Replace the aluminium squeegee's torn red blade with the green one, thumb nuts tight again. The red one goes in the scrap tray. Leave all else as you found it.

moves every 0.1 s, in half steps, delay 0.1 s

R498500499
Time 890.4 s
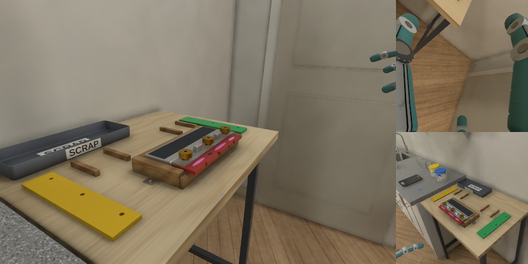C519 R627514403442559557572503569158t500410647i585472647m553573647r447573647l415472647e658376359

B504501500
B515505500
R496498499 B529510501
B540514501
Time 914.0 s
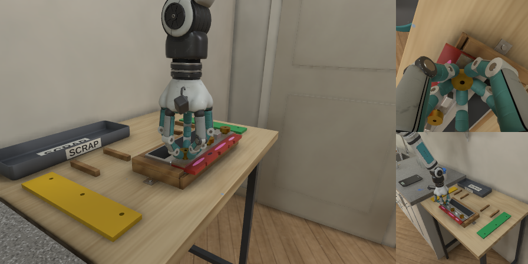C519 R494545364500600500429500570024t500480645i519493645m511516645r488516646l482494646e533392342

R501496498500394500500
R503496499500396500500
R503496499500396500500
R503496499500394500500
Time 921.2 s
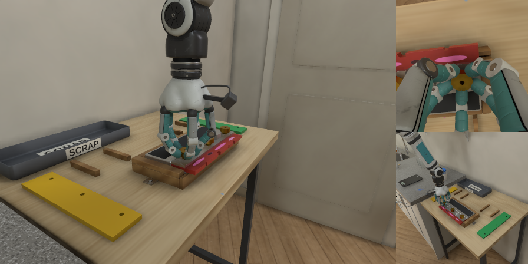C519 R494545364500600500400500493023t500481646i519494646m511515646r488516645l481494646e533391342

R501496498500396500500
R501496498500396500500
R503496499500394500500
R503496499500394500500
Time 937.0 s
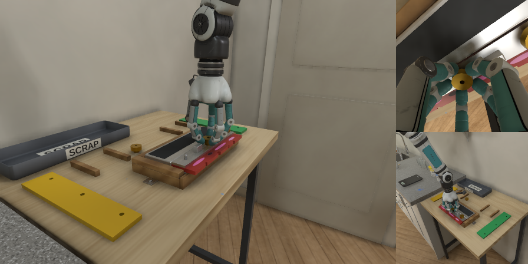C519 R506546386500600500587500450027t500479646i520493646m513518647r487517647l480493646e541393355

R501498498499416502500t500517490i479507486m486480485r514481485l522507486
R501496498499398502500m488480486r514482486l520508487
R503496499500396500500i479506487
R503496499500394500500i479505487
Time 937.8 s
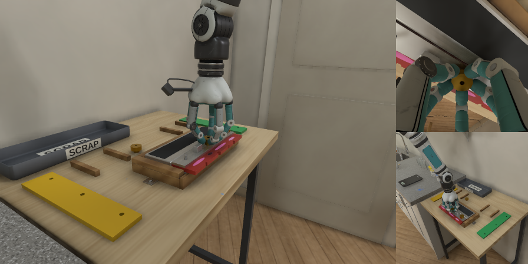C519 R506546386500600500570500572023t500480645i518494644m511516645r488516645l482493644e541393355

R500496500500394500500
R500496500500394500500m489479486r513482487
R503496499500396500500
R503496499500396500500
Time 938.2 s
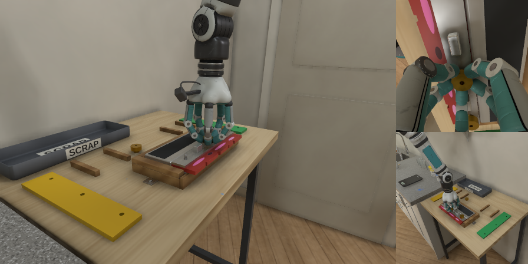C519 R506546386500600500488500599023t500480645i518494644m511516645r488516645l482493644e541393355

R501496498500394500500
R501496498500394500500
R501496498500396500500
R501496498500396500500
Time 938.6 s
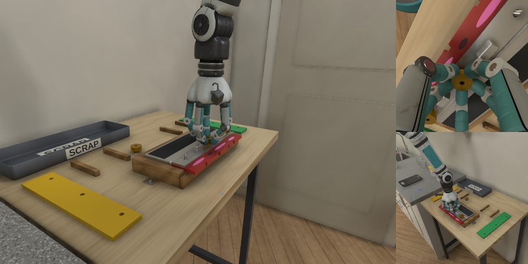C519 R506546386500600500420500561023t500480645i518494644m511516645r488516645l482493644e541393355

R501496498500394500500m490479486l519509488
R501496498500394500500
R501496498500396500500
R501496498500396500500
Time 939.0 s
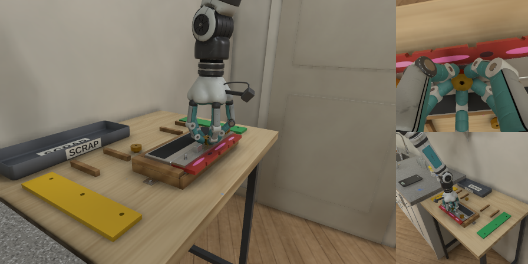C519 R506546386500600500400500495023t500480645i518494644m512516645r488516645l482494644e541393355

R501496498500394500500
R501496498500394500500
R501496498500396500500r511481487
R501496498500396500500
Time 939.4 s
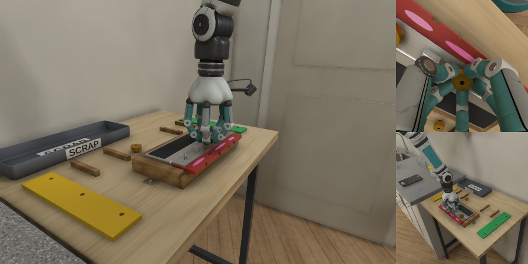C519 R506546386500600500434500425023t500480645i518493644m512516645r489516645l482494644e541393355

R501496498500394500500
R501496498500394500500t500515491i481506489m490482488r510483489l518507489
R501496498500396500500t500507497i491503496m495491496r505492496l508503496
R501496498499396502500t500499500i499500500m500499500r500500501l500500501
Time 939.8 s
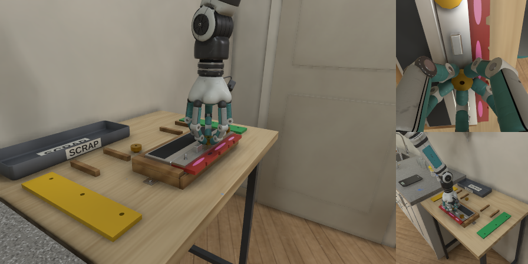C519 R506546386500600500517500401023t500480645i518493645m512516645r489516645l482494644e541393355

R503496499499422502500i500500499m501500500r500501500l499500500
R503498499500466500500i500500499m500500499r500500499
Rt500500499i500500499m500500499r500500499l499500499
R501498498500500500500t500499499i501499499m501501499r499501499l499500499
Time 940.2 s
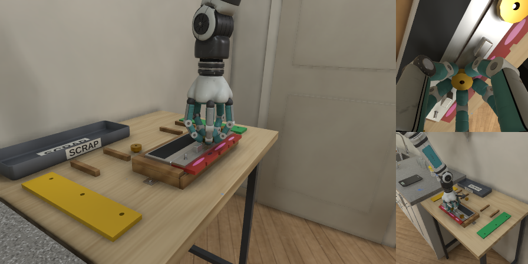C519 R506546386500600500558500418027t500478646i520493645m513517646r488517646l480493645e541393355

Rt500498499l498500499
R503498499500526500500i501499500l499500500
R503498499500568500500t500499500
R501498498500596500500t500500501i501500501m501501501r499501501l499500501
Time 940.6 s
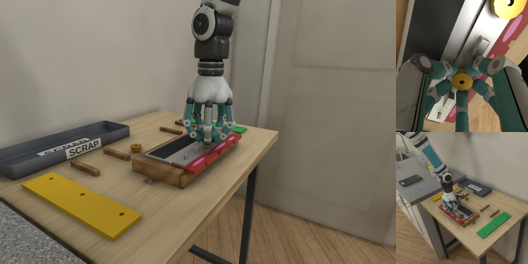C519 R506546386500600500537500407030t500476645i521492645m514518645r487519645l479493645e541393355

R501498498500604500500t500500501
R501498498500604500500
R503498499500604500500t500499500i501500500m501501500r499501500l499500500
R503498499500604500500t500498501i502500501r499501501l498499501
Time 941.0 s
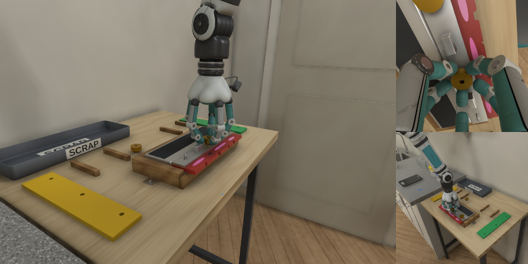C519 R506546386500600500469500405032t500476646i522492645m515519646r486519646l478493645e541393355

R503498499501604498500i503500501m501502500r499502501
R501498498501604498500l498499501
R501500498500606500500m500501501
R503500499500606500500t500499500r499501500
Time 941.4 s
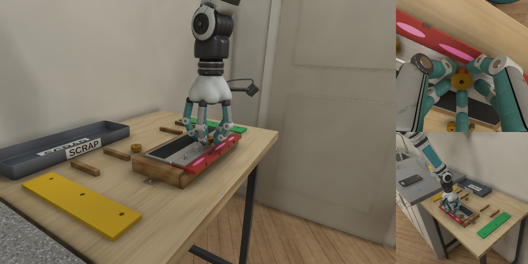C519 R506546386500600500406500465035t500474647i524492646m515521646r485521646l476492646e541393355

R502498501500604500500
R500498500500604500500l499500500
R501498498500604500500
R501498498500604500500
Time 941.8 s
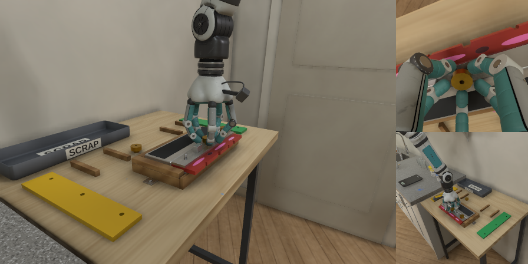C519 R506546386500600500409500542037t500473647i525492646m515521647r484522646l475492646e541393355

R503498499502606501500
R503498499502606501500
R501498498500604500500
R501498498500604500500
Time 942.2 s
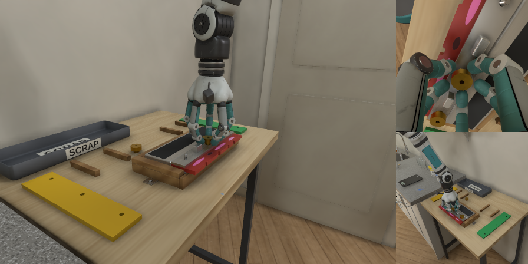C519 R506546386500600500467500594037t500473647i525492646m515521647r484522646l475492646e541393355

R503498499500604500500
R503498499500604500500
R503498499500606500500
R501498498500606500500
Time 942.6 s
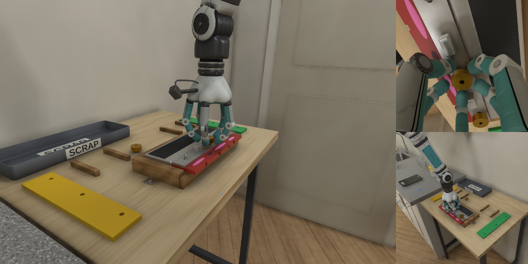C519 R506546386500600500535500594037t500473647i525492646m515521647r484522646l475492646e541393355

R501498498500604500500
R501498498500604500500
R503498499500604500500
R503498499502604501500
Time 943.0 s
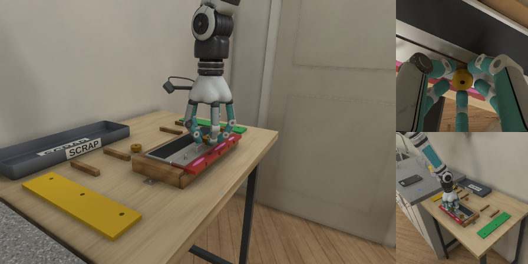C519 R506545386500600500595500532037t500473647i525492646m515521647r484522646l475492646e541393355

R503498499502606501500t500503500i498500500m498497500r501498500l502500500
R501498498500606500500t500505500i496501500m497496500r503496500l504501500
R501500498500592500500m497495499
R501500498500552500500t500505500i496501500r503496500l504502500
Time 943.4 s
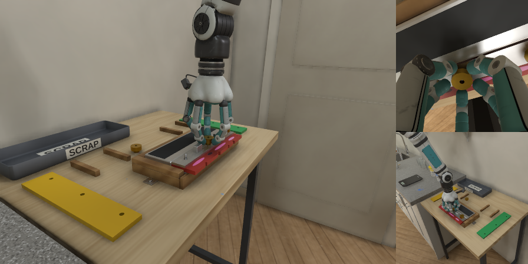C519 R506546386500600500590500457029t500478647i522493646m513518647r486519647l478493646e541393355

R503498499500504500500t500501500i499500500r501499500l501500500
R503498499500452500500t500504498i495502497m496495497r503495497l505502497
R501498498500412500500t500507496i490504495m493490494r507491494l510503495
R501498498500396500500t500509495i488504494m492489493r508490493l511504494
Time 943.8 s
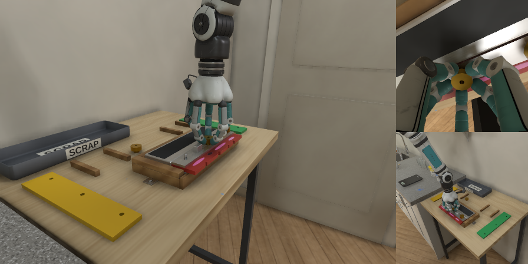C519 R507546386500600500597500474025t500479646i520493646m512516646r487517646l480493645e542393355

R501496498500394500500t500510494i487504493m491488492r510489492l512504493
R501496498500396500500t500511494i486505492m490486491r511487491l513504492
R501496498500396500500
R501496498500394500500m491486491l513504493
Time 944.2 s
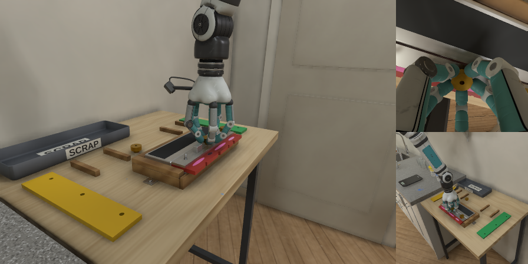C519 R506546386500600500580500559023t500480645i519493645m511516645r488516645l481494645e541393355

R501496498499394502500
R503496499499396502500
R503496499500396500500
R501496498500394500500
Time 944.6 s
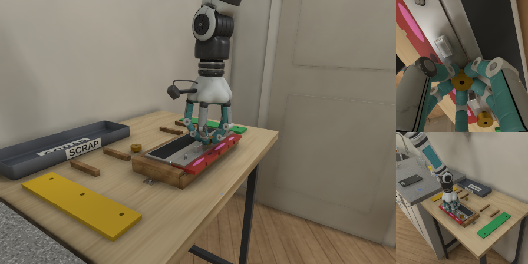C519 R506546386500600500514500599023t500480645i519493645m511515645r488516645l481494645e541393355

R501496498500394500500
R503496499500396500500
R503496499500396500500
R501496498500396500500
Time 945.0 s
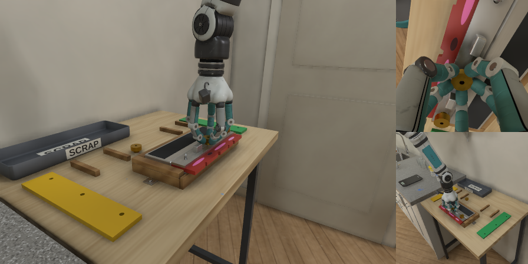C519 R506546386500600500447500585023t500480645i519493645m512515645r488516645l481494645e541393355

R501496498500394500500
R503496499500394500500
R503496499500396500500
R503496499500396500500
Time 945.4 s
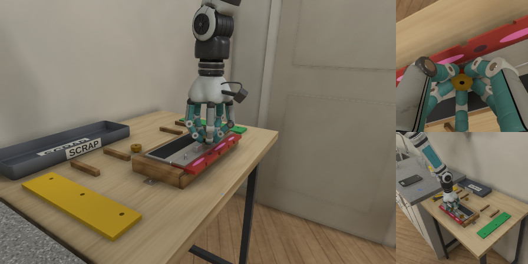C519 R506546386500600500401500512023t500480645i519493645m511515645r488516645l481494645e542393355

R503496499500394500500r511488491l513503493
R501496498500394500500
R501496498500396500500
R503496499500396500500
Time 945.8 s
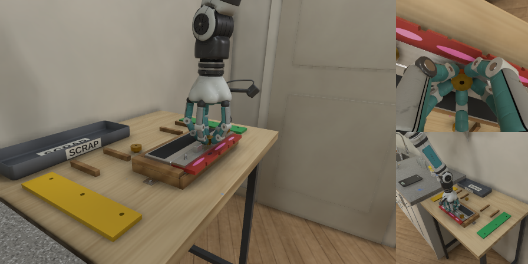C519 R506546386500600500417500445023t500480645i519493645m511515645r488516645l481494645e542393355

R503496499500394500500
R503496499500394500500
R501496498502396501500
R501496498502396501500t500508496i489504494m493489493r509490493l511502495
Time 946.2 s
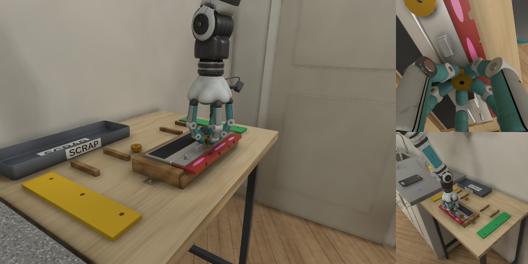C519 R506546386500600500491500400023t500480645i519493645m511515645r488516645l482494645e541393355

R502496501500394500500t500503498i496502498m497496498r503496498l504501498
R502496501500398500500t500499500i501500500m500501500r500501500l499500500
R500496500500432500500
R501498498500472500500m501500500r500501500
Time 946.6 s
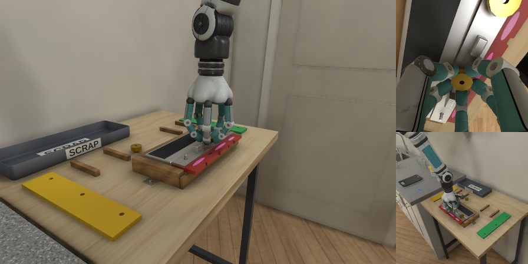C519 R506545386500600500553500415026t500479646i520493645m512517646r487517646l480494645e541393355

Rt500499500i501499500l499500500
R503498499t500498500i502499500m502501500r499502500l498499500
Rt500498500m502501499r499502499l498499500
R503498499500514500500
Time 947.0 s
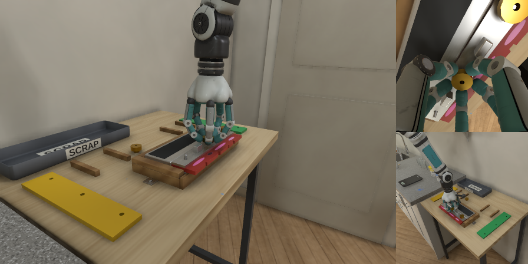C519 R506545386500600500558500419029t500477646i521492645m513518646r486519646l479493645e541393355

R501498498500552500500t500498500i501500500m502502500r499501500
R501498498500586500500i502500501m501502501r499501501l498500501
R501498498500600500500t500498501i502500501m501502501r499502501l497499501
R503498499500604500500i502500501m501502501
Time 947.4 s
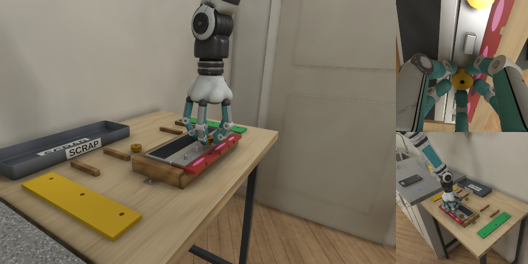C519 R506545386500600500507500400034t500475646i523492646m515520646r485520646l477493646e541393355

R503498499500606500500
R503498499500604500500l499500501
R501498498500604500500i501500500
R501500498500604500500
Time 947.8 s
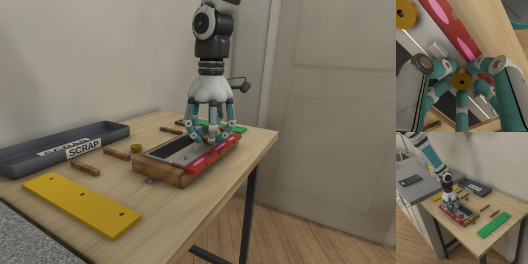C519 R506545386500600499433500425036t500474647i524492646m515521647r484521646l475492647e542392355

R501500498501604498500
R503498499501606498500
R502498501500606500500
R502498501500604500500
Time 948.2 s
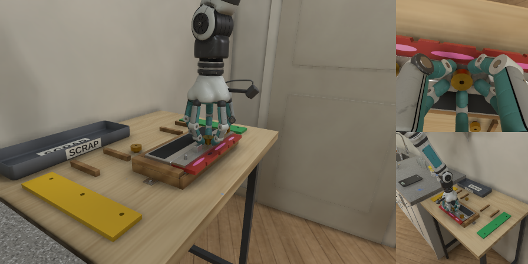C519 R506545386500600500401500486036t500474647i525492646m516521647r484521646l475492647e541393355

R501498498500604500500
R501498498502604501500
R501498498502606501500
R503498499500606500500
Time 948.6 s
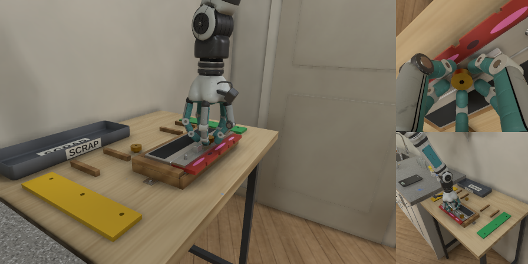C519 R506545386500600500420500561036t500474647i525492646m516521647r484521646l475492647e541393355

R503498499500604500500
R503498499500604500500
R501498498500604500500
R501498498500604500500
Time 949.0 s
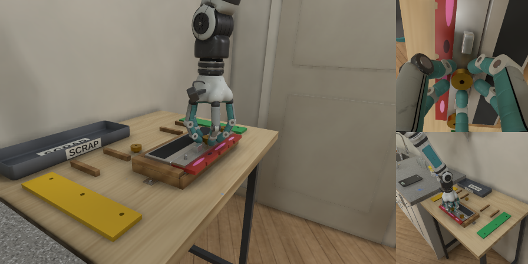C519 R506545386500600500498500600036t500474647i525492646m516521647r484521646l475492647e541392355

R501498498500606500500
R503498499500606500500
R503498499502604501500
R503500499502604501500
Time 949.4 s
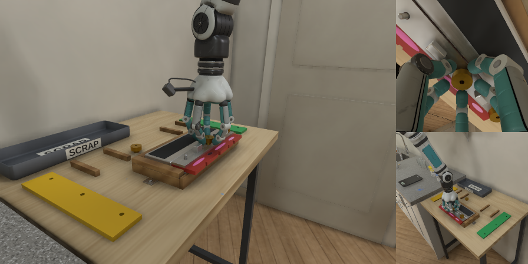C519 R507545386500600500570500572036t500474647i525492646m516521647r484521646l475492647e542392355

R501498498500604500500
R501498498500604500500
R501498498500606500500t500502500i499500500m499499500l502500500
R503498499500606500500t500505500i496501500m497496500r502497500l505501500
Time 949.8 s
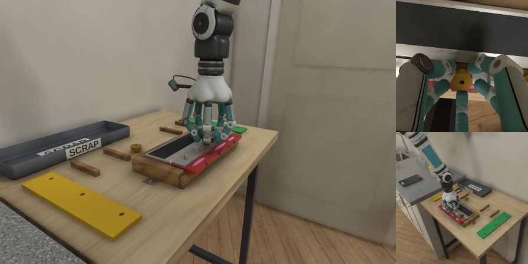C519 R506545386500600500600500500036t500474647i525492646m515521647r484521646l475492647e542392355

R503498499500602500500t500506500
R501498498500570500500i495501500m497496500r503497500l505502500
Ri496501500r503496500
R503500499500470500500t500504498i496501498m497496498r502497498l505502497
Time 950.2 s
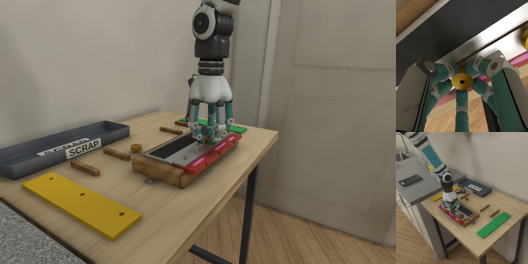C519 R506545386500600500587500451027t500479647i521493647m513517647r487518646l480494647e542392355

R503500499500422500500t500508496i490504494m493491494r506492495l511503494
R503498499500400500500t500510494i487504492m492489492r507491493l514504492
R501498498500396500500t500509495i489503494m493490493r507493495l512504493
R501496498500396500500t500511494i485503492m491487492r509490493l516505491
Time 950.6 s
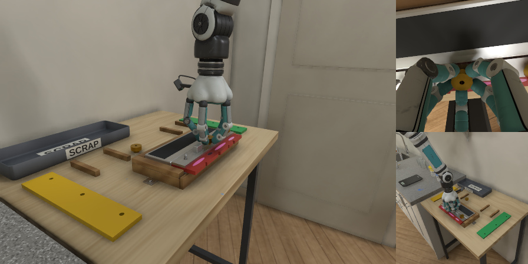C519 R506546386500600500599500516023t500481646i520495645m511516646r488516645l481494646e541393355

R503496499499394502500t500511494m491486491l516505491
R503496499499394502500i484503492r510489493
R503496499502396501500l517505491
R501496498502396501500
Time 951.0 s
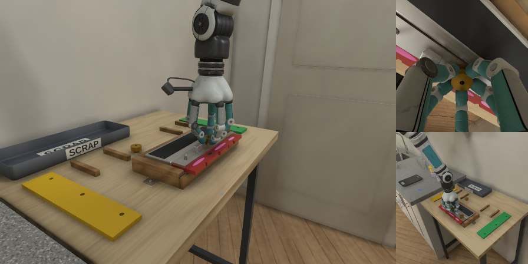C519 R507546386500600500558500582023t500481646i520494646m511516646r488515645l481494646e542393355

R500496500500394500500
R500496500498394499500
R500496500500396500500
R503496499500396500500
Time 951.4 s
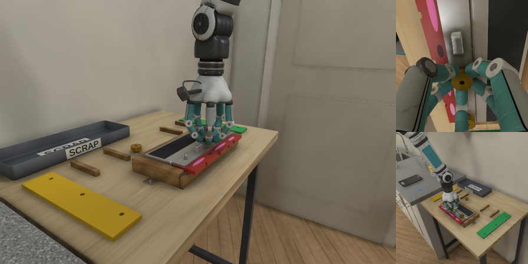C519 R506545386500600500482500598023t500481646i519494646m511516646r488516645l481494646e541393355

R501496498500394500500
R501496498500394500500
R501496498499396502500
R501496498499396502500t500512494i484502491r510491492l517504490
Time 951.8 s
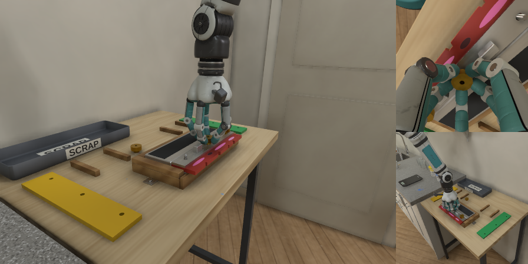C519 R506545386500600500417500556023t500481646i519494646m512516646r488516645l481494646e542393355

R503496499500396500500
R501496498500394500500
R501496498500394500500
R503496499500396500500
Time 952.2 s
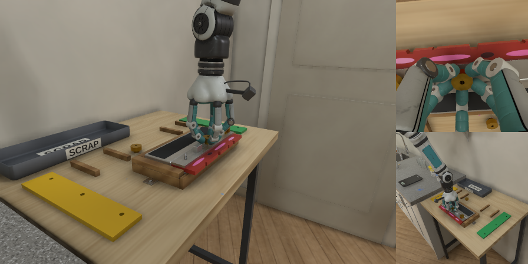C519 R506545386500600500402500480023t500481646i520494646m512516646r489516645l481494646e542393355

R503496499500396500500
R503496499500394500500
R503496499500394500500m490487491r509491494l517503491
R503496499500396500500
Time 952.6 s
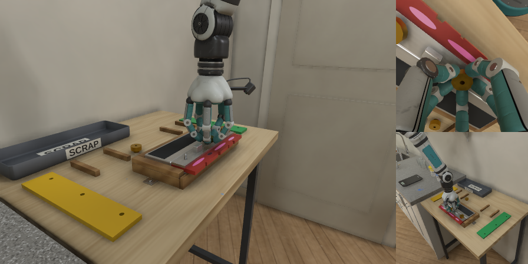C519 R506545386501600500446500416023t500481646i519494646m512516646r489516645l481494646e541393355

R501496498499396502500
R501496498499394502500
R503496499500394500500t500506497i491501496m495493496r505495497l509501496
R503496499502396501500t500501500i499500500m499500500r501500500l500501500
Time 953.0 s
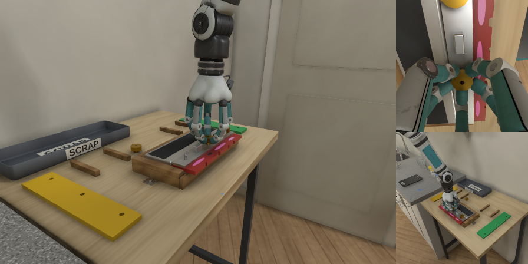C519 R506545386500600500513500401023t500481646i519494646m512516646r488516645l481494646e542393355

R503496499500416500500t500499500i501500500m501500500r500501500l499500500
R503498499500456500500m501500500
Rt500499499i501499499m501500499r500501499l500500499
Rm501501499l499500499
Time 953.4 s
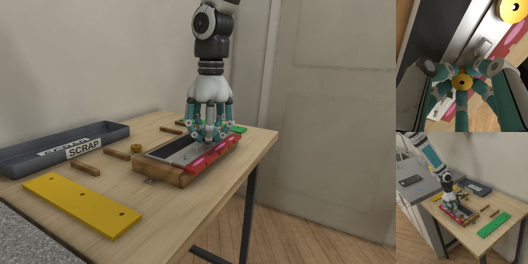C519 R506545386500600500558500419027t500479646i521494646m513517646r487518646l479494646e542392355

Rt500496500i503498500m502503500r499503500l497499500
Rt500497500i503499500r498503500l497499500
R501498498500508500500i502500500r499502500l498499500
R501498498500542500500t500498500i501500500l498499500
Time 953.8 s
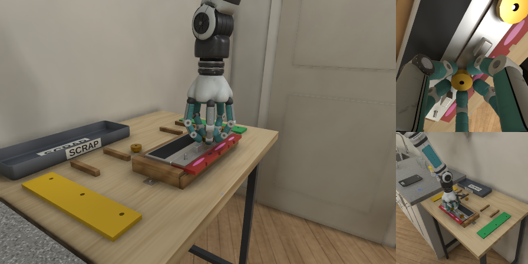C519 R507545386500600500557500418032t500476646i524492646m514520646r486520645l477493646e542392355

R501498498500580500500i501500501m501501500r500501501
R503498499500600500500i501499501r499501501
R502498501500604500500m501501500
R500498500500604500500t500499500
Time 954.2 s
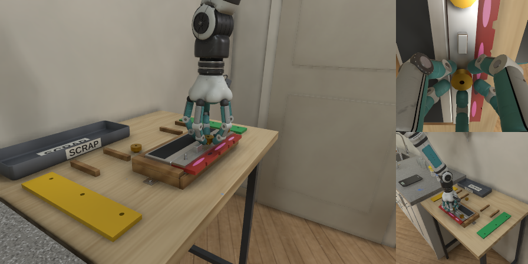C519 R506545386500600500491500400035t500474646i525492646m515521646r485521646l475492646e542392355

R501498498500604500500
R501498498500606500500
R503498499500606500500
R503498499500604500500
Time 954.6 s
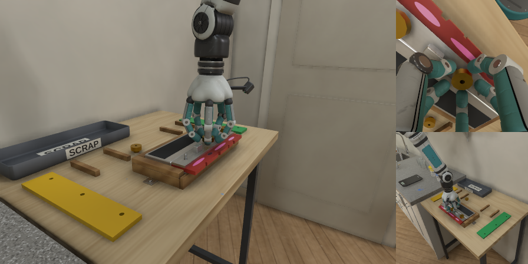C519 R506545386500600500422500437036t500474646i525492646m516521646r485521646l475492646e542392355

R503498499500604500500
R501498498500604500500
R501498498500604500500
R503498499500606500500
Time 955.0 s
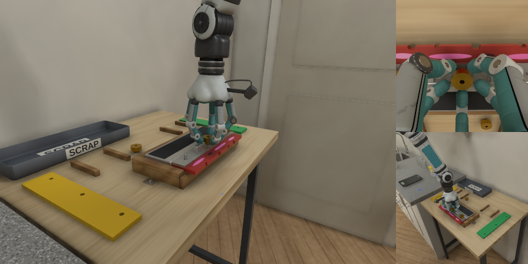C519 R506545386500600500400500501036t500474646i525492646m516521646r485521646l475492646e542392355

R503498499500606500500
R501500498500604500500
R501500498500604500500
R503498499500604500500
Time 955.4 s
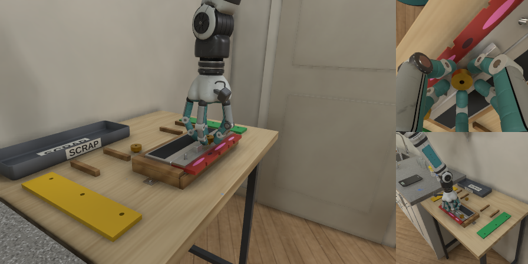C519 R506545386500600500439500579036t500474646i525492646m516521646r485521646l475492646e542392355

R503498499500604500500
R503498499500606500500
R500498500500606500500
R500498500500604500500
